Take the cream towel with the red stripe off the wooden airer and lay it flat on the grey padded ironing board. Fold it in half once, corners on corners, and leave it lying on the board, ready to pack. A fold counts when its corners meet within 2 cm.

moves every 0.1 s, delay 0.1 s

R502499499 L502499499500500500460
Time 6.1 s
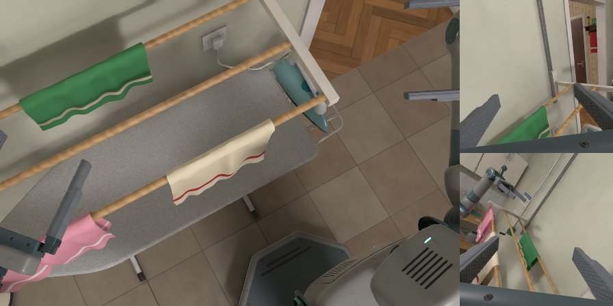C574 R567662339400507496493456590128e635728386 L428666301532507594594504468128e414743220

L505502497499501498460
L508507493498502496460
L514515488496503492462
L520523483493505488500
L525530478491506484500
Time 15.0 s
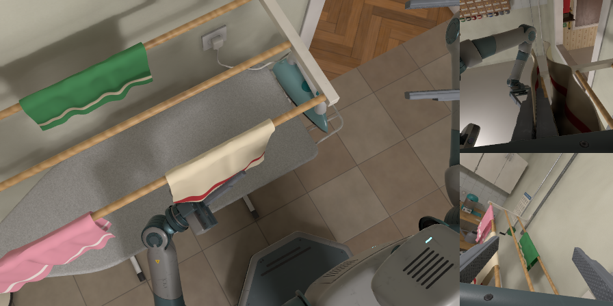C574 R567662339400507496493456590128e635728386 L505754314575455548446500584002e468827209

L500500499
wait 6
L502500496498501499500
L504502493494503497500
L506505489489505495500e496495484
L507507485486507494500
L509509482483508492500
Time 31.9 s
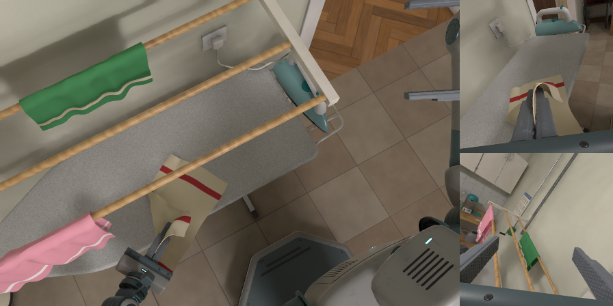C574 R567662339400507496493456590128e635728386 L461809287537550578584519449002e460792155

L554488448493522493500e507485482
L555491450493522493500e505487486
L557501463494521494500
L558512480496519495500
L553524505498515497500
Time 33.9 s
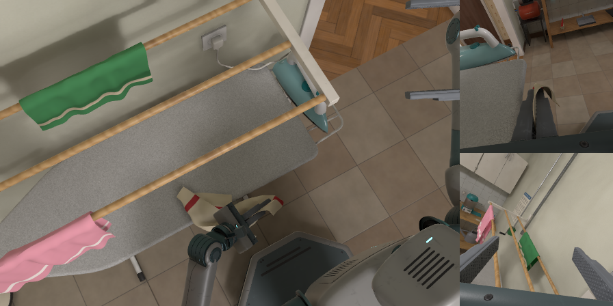C574 R568662339400507496493456590128e635728386 L528834309566551554557513419002e472825192

hold
hold
hold
L500500499
L499500498
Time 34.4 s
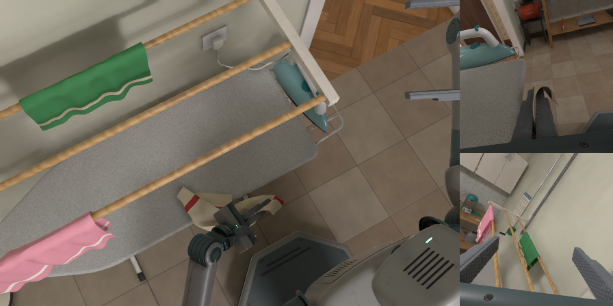C574 R568662339400507496493456590128e635728386 L528834309566551554557513419002e472825192

hold
hold
hold
hold
hold
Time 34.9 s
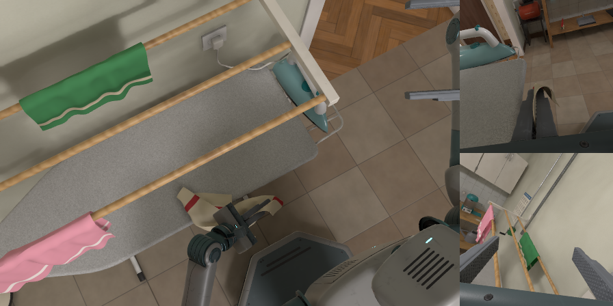C574 R568662339400507496493456590128e635728386 L527834309566551554557513419002e472825191

hold
L508504499501500500500
L516509498
L528517497501500501500
L537523497501499501500
L544528498501499501500
L549532499501499501500
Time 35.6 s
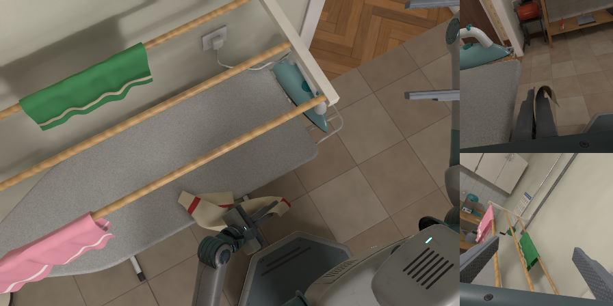C574 R567662339400507496493456590128e635728386 L535839308566551555557514419002e480828190

L550534501
L551535503501500501500
L550536506501501501500
L548536508
L544534510500502501500
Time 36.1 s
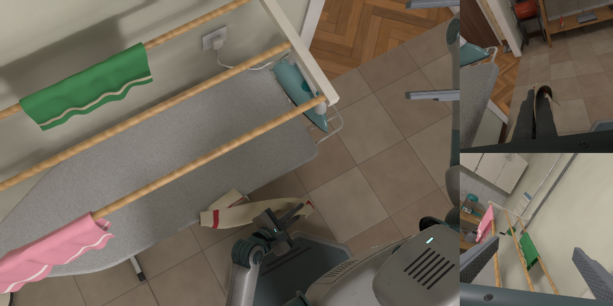C574 R568662339400507496493456590128e635728386 L559856310565551556557516419002e503835189

L540531509
L532524508
L523517505500501500500
L513509502
L505504500
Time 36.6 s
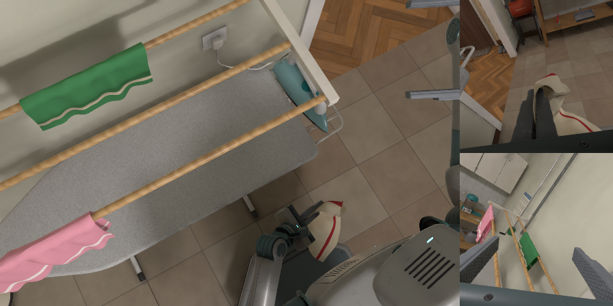C574 R568662340400507496493456590128e635728386 L573867314566551555555516418002e513837193

hold
hold
hold
hold
hold
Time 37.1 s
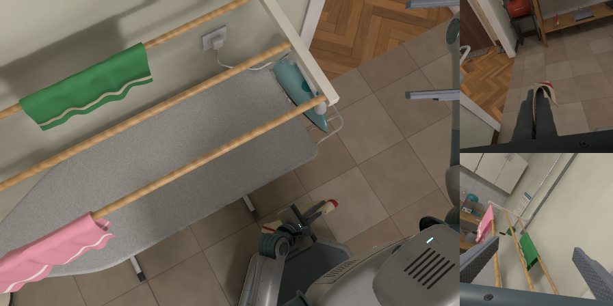C574 R568662339400507496493456590128e635728386 L575868314566551554555516418002e514837194

hold
hold
hold
hold
hold
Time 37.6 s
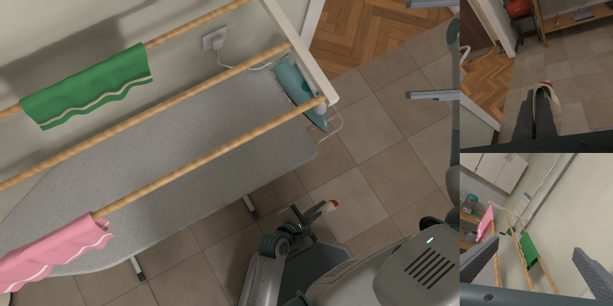C574 R568662340400507496493456590128e635728386 L575868314566551555555516418002e514837194

hold
hold
hold
hold
hold
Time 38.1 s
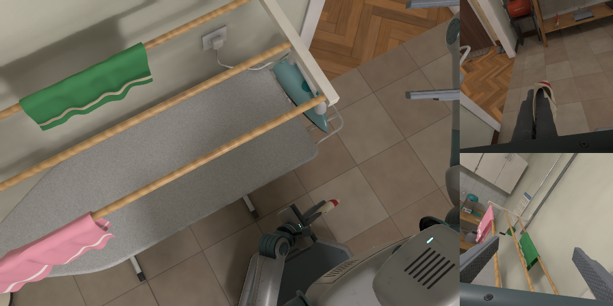C574 R568662340400507496493456590128e635728386 L575868314566551555555516418002e514837194

hold
hold
hold
hold
hold
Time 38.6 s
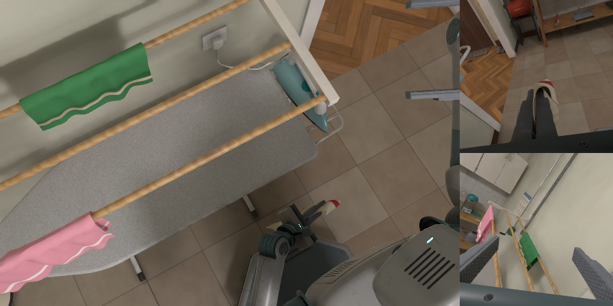C574 R568662340400507496493456590128e635728386 L575868314566551555555516418002e514837194

hold
hold
hold
hold
hold
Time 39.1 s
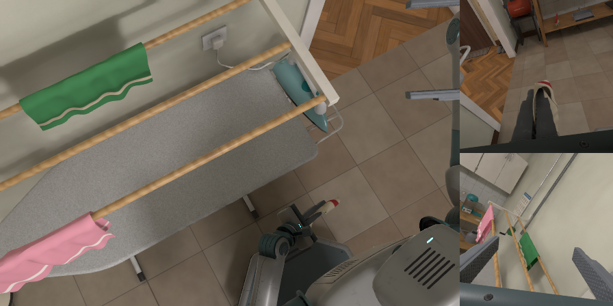C574 R568662340400507496493456590128e635728386 L575868314566551555555516418002e514837194

hold
hold
hold
hold
hold
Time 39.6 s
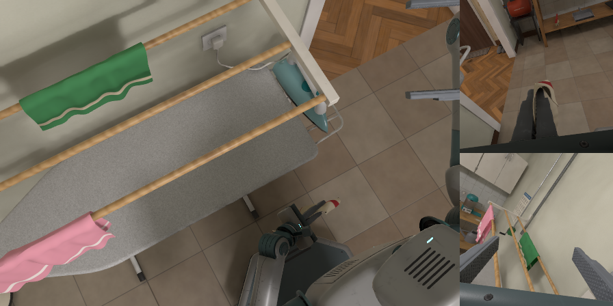C574 R568662340400507496493456590128e635728386 L575868314566551555555516418002e514837194

hold
hold
hold
hold
hold
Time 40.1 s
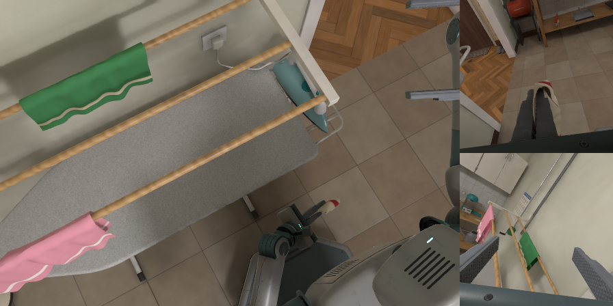C574 R568662340400507496493456590128e635728386 L575868314566551555555516418002e514837194

hold
hold
hold
hold
hold
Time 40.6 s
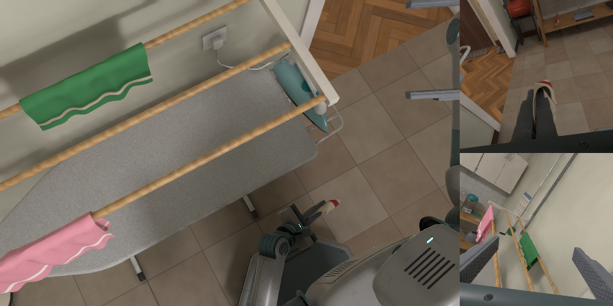C574 R568662340400507496493456590128e635728386 L575868314566551555555516418002e514837194

hold
hold
hold
hold
hold
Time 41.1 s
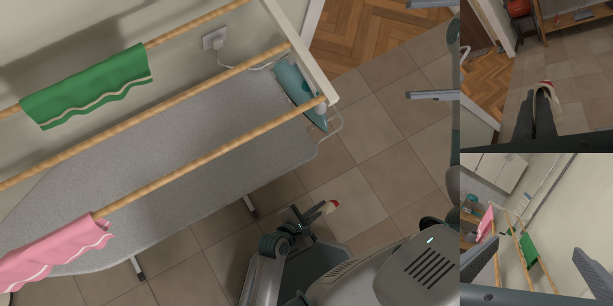C574 R568662340400507496493456590128e635728386 L575868314566551555555516418002e514837194

hold
hold
hold
hold
hold
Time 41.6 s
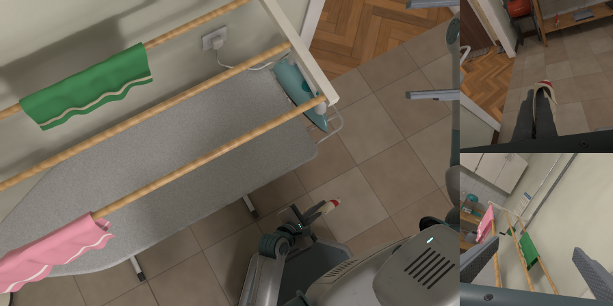C574 R568662340400507496493456590128e635728386 L575868314566551555555516418002e514837194

hold
hold
hold
hold
hold
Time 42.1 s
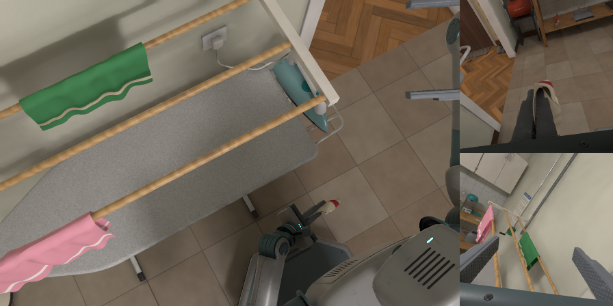C574 R568662340400507496493456590128e635728386 L575868314566551555555516418002e514837194

hold
hold
hold
hold
hold
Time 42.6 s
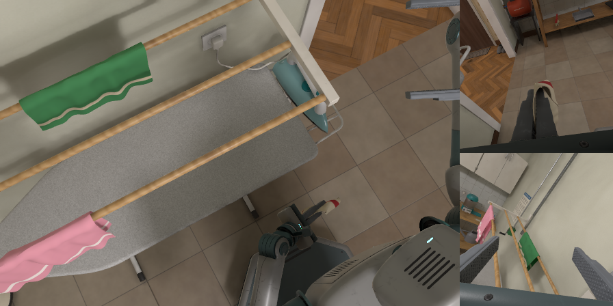C574 R568662340400507496493456590128e635728386 L575868314566551555555516418002e514837194

L493492497
L485484496
L475473493501499499500
L468466492
L463461491
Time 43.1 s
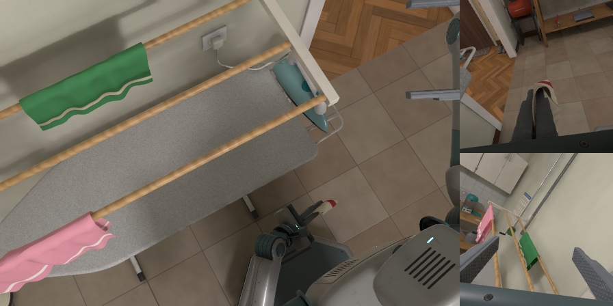C574 R568662340400507496493456590128e635728386 L570864313566551555555516418002e511837193

L461460491501499499500
L459461492
L458463493501499498500
L456465494
L454466495
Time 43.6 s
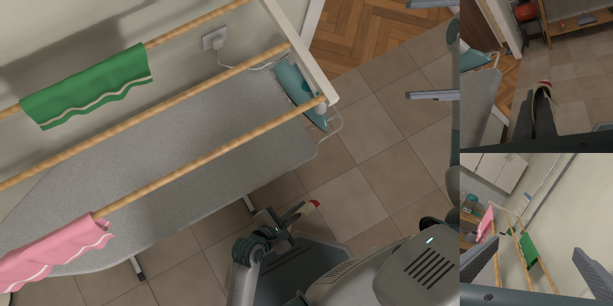C574 R568662339400507496493456590128e635728386 L553847310566550556557516419002e497834190

L453468497500499499500
L455470497500499498500
L463475498
L472481498
L484488499
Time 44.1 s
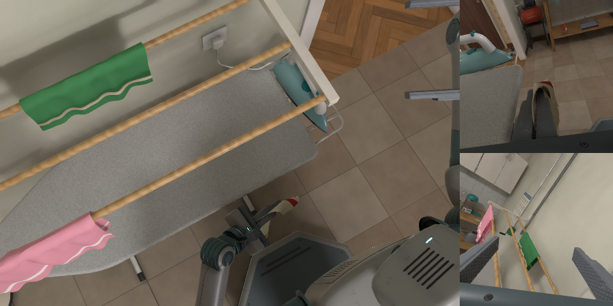C574 R567662339400507496493456590128e635728386 L534834308567548557558514420002e479828190

hold
hold
hold
hold
hold
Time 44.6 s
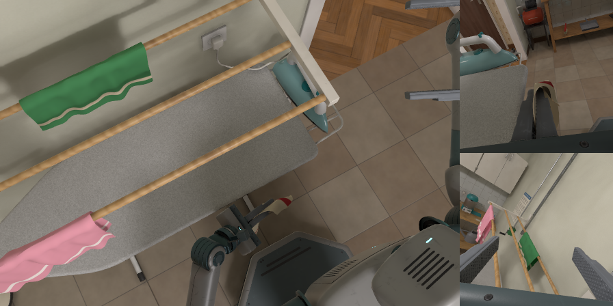C574 R568662339400507496493456590128e635728386 L530831308567548557558514420002e475826190

hold
hold
hold
hold
hold
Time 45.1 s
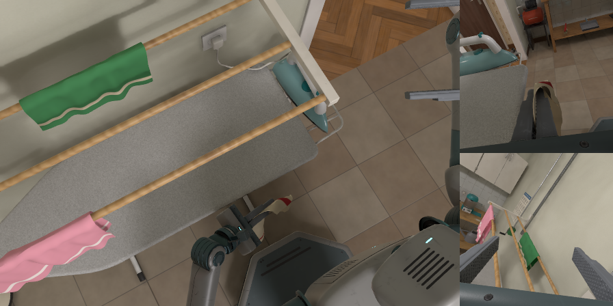C574 R568662339400507496493456590128e635728386 L530831308567548557558514420002e475826190

hold
hold
hold
hold
hold
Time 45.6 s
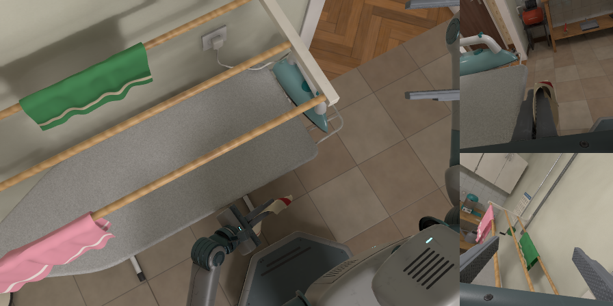C574 R568662339400507496493456590128e635728386 L530831308567548557558514420002e475826190

hold
hold
hold
hold
hold
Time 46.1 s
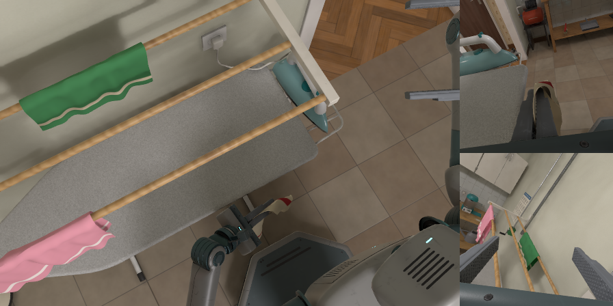C574 R568662339400507496493456590128e635728386 L530831308567548557558514420002e475826190

hold
hold
hold
hold
hold
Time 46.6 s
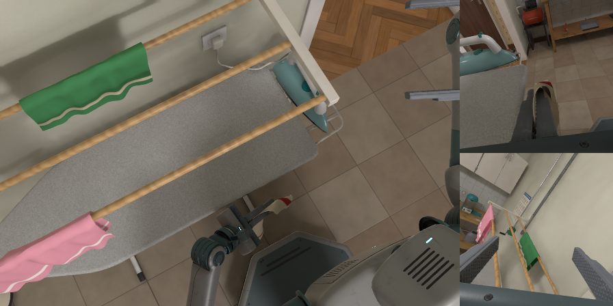C574 R568662339400507496493456590128e635728386 L530831308567548557558514420002e475826190

hold
hold
hold
hold
hold
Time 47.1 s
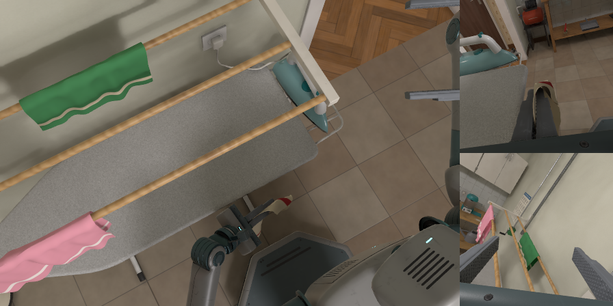C574 R568662339400507496493456590128e635728386 L530831308567548557558514420002e475826190

hold
hold
L496504506
L490508515
L483514528
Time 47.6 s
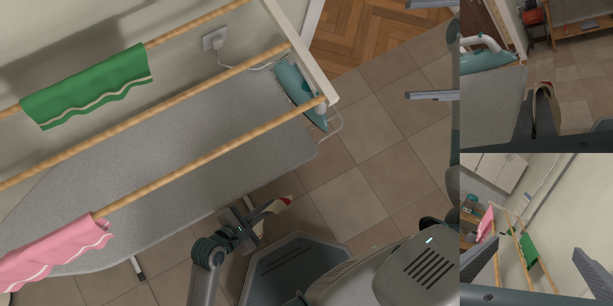C574 R568662339400507496493456590128e635728386 L529831309567548557558514420002e475826190

L477517537501499501500
L473518544502499502500
L471517548503498502500
L470514550503498502500
L469511551503498502500
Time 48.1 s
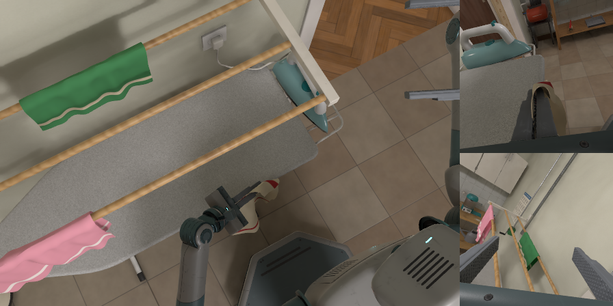C574 R567662340400507496493456590128e635728386 L520839325566547558559516421002e472828203

L468509551504498503500
L467507552504497503500
L464506550504496503500
L462505549504495503500
L458504546504493503500
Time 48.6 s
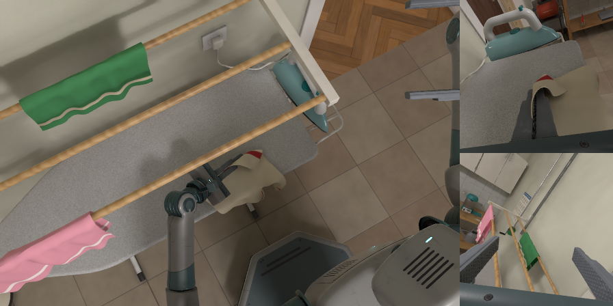C574 R568662339400507496493456590128e636728386 L506843348563546563560522423002e469828222

L454502544504490503500
L450500541505488504500
L448499538505487504500
L445499533504485503500
L442499527503483502500
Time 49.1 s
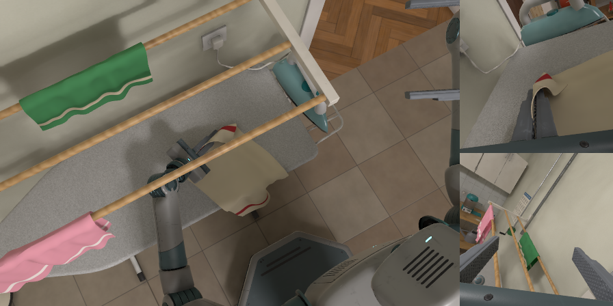C574 R568662339400507496493456590128e636728386 L486845367552544573569529433002e468826235

L438499518501481501500
L436498509500480499500
L435498498499478497500
L435499489499478496500
L437500481499477495500
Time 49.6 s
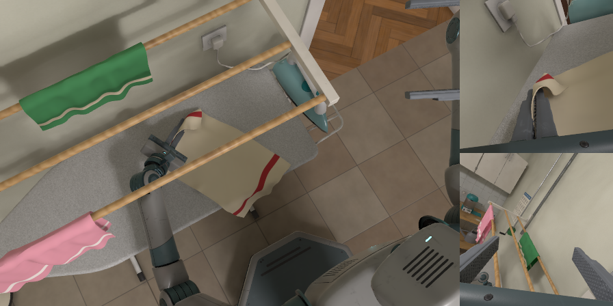C574 R568662339400507496493456590128e636728386 L459844375531543585584530455002e466825238

L439499476499477495500
L443499471498478494500
L445499466499478494500
L447499462499479494500
L450500459499480494500
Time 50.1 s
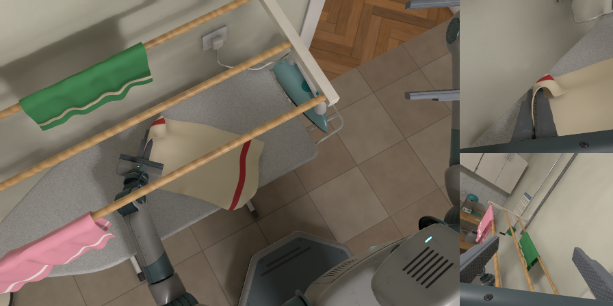C574 R568662339400507496493456590128e636728386 L433844365505544590596521484002e467826229

L451499457500481494500
L453499456500482494500
L454499455500484495500
L455499455500485496500
L457499455501486497500e500498479
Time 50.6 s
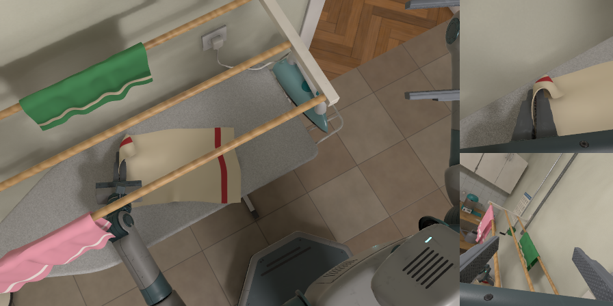C574 R567662339400507496493456590128e636728386 L411845347484545588599512511002e469828218

L460500457501487497500
L467499465501490498500
L476500474500493498500
L486499485500496499500
hold
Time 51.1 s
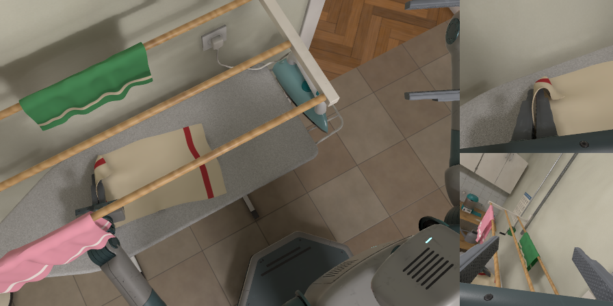C574 R567662339400507496493456590128e636728386 L395845330472545585596507528002e469827210

hold
L501499499
hold
hold
hold
L501499500
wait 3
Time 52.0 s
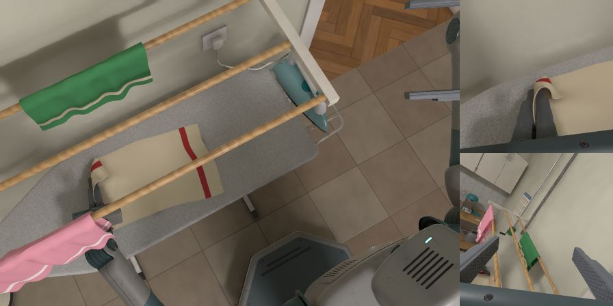C574 R567662339400507496493456590128e636728386 L393845328471545584595507529002e469827209

L496502498500499500500
L490507495500498499510
L486510492500498499508
L485510489501497499500
L488507485501497499500
L490505481501496498500
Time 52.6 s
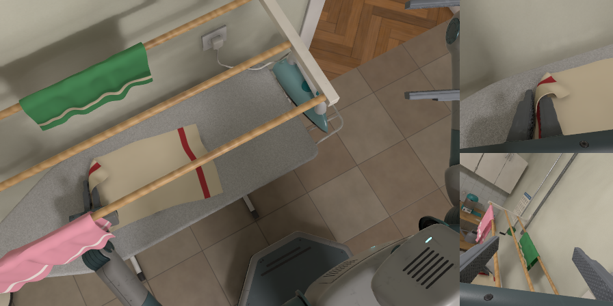C574 R567662339400507496493456590128e636728386 L389848327469545584595506531010e468827209

L491502480
L492500482500497499500
L494499488
hold
hold
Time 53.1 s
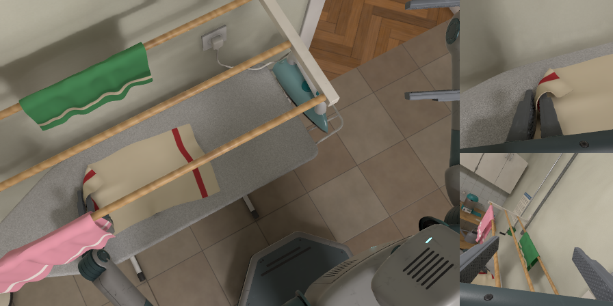C574 R567662339400507496493456590128e636728386 L385849319467545583593504536010e469827205

L501499499
hold
L501499499500500500514
hold
hold
hold
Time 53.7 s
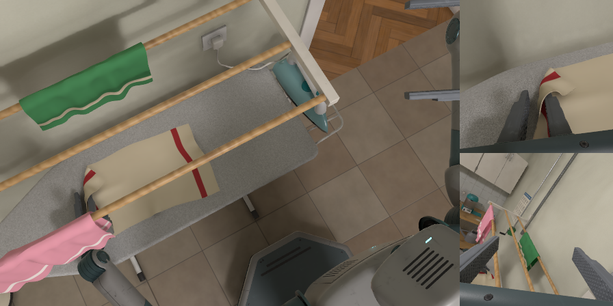C574 R567662339400507496493456590128e636728386 L385849319466546582593504536024e469827205

L500498500
L494495502501499500500
L486492504502498500500
L477489507503497500500
L471488510503496500500e482492518
L468490514503496500500
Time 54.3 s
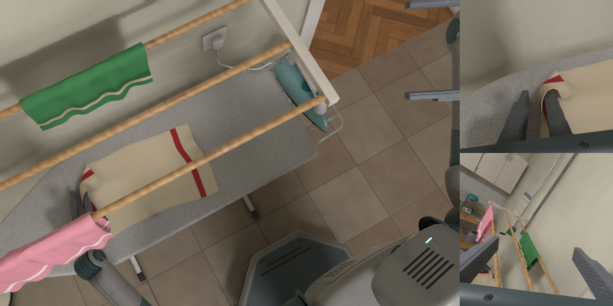C574 R567662339400507496493456590128e636728386 L379847321465544583592502538024e465825209

L469495517503495500500
L470500520504495500500
L472504520504495500500
L470506514
L469507506501498500500
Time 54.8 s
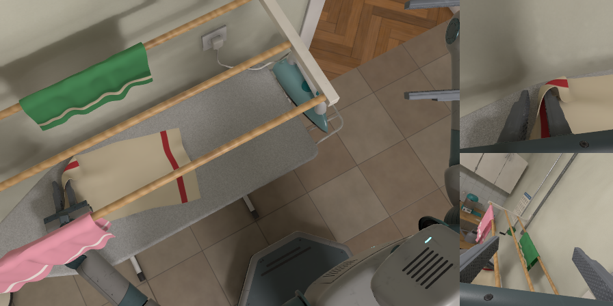C574 R567662339400507496493456590128e636728386 L367846328460540583590500544024e460823219

L470505499
L476504497
L485501497
hold
hold
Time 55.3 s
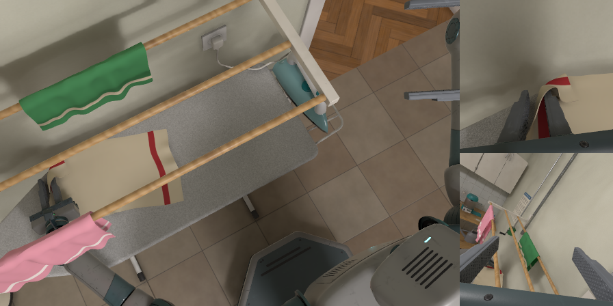C574 R567662339400507496493456590128e636728386 L355849330459539582589500545024e453817226

hold
hold
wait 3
Re514504499
Re529502496
Re542503494
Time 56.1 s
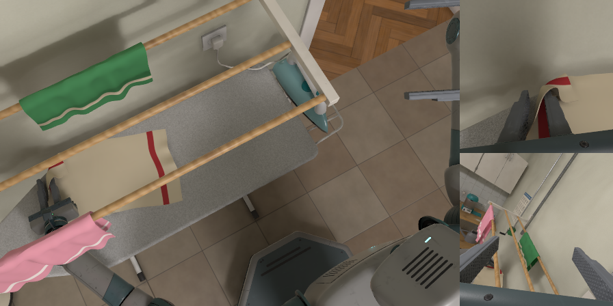C574 R567662339400507496493456590128e640728385 L355849330459539582589500545024e453817226

Re543501492
Re543502491
Re541499489
Re541499488
R502501501499500501500e535501488
